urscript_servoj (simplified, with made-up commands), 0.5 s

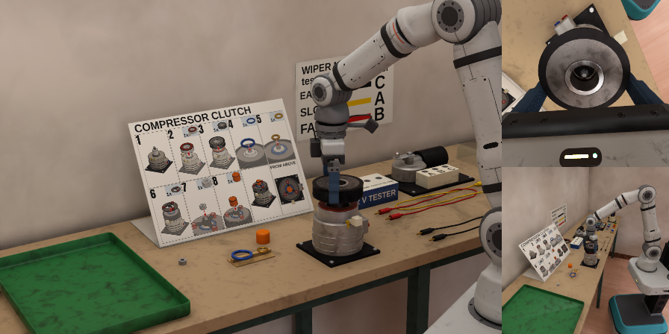R joints 12 15 112 0 54 -49, 510 -93 149, 0 1 -100, -60 80 0, 110. Torso joints 412. Base. Camera -374 1388 781, 57 -76 -32, -81 -59 -3
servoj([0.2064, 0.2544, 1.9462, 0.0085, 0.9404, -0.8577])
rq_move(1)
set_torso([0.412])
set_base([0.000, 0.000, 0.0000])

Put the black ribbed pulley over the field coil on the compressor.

servoj([0.2043, 0.2919, 1.9811, 0.0022, 0.8733, -0.8520])
rq_move(23)
